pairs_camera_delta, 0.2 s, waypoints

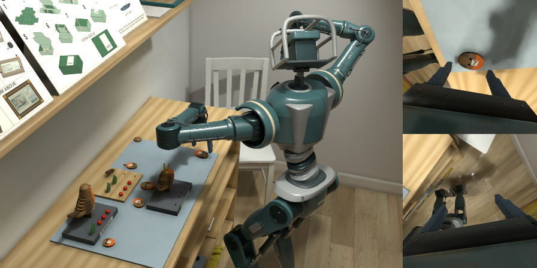R 417 -332 2046, -2 85 53, 74 -35 58, 110. L 3 57 1944, 11 75 65, -80 -33 51, 80. Base. Camera 1979, 2 -85 -53

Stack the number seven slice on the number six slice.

L: position x=-1 y=+15 z=+10 rotation rx=+0.4 ry=-0.6 rz=+0.0 | base forward=+0 left=+0 turn_left=+0.0
